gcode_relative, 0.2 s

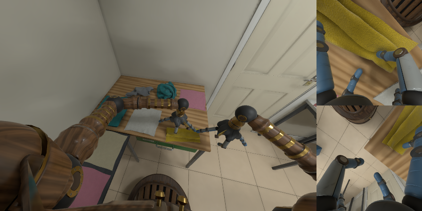R 479 -339 906, 0 0 -100, 99 -12 0, 51, tips 0 -35 179, 146 0 157, 0 35 178, -146 0 158. L 578 -57 803, -1 0 -100, -99 12 1, 68, tips 0 42 178, 146 0 157, 0 -45 179, -146 0 157. Base. Head 11 49. Camera 113 12 1593, 64 12 -76, 18 -98 0

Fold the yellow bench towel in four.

T1 G91 G1 X0.0 Y0.0 Z0.0 A0.0 B0.0 C0.0 S50.8
T2 G91 G1 X-2.9 Y0.2 Z0.0 A0.0 B0.0 C0.0 S107.8
T2 M100 (thumb) 0.0 17.8 -1.4
T2 M100 (middle) 0.0 -10.8 0.0
